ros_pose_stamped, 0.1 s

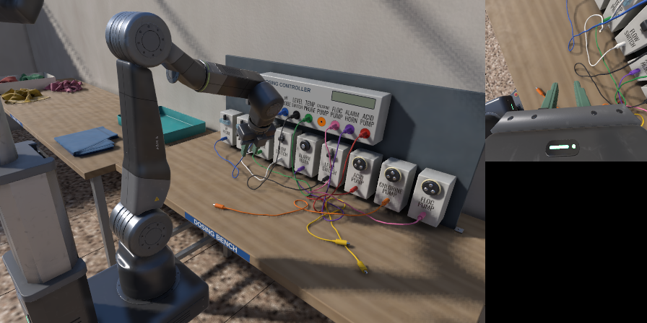R 478 30 189, 20 45 -87, 94 -34 4, 30. Base. Camera -241 -637 615, 65 63 -43, 70 -71 1
pose: {position: {x: 0.4784, y: 0.0295, z: 0.1892}, orientation: {x: -0.788, y: -0.561, z: -0.217, w: 0.132}}
gripper: {position: 0.0305}
base: {forward: 0.0000, left: 0.0000, turn_left: 0.000}

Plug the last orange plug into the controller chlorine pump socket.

pose: {position: {x: 0.4320, y: 0.0274, z: 0.1480}, orientation: {x: -0.710, y: -0.658, z: -0.192, w: 0.160}}
base: {forward: 0.0001, left: 0.0000, turn_left: 0.000}
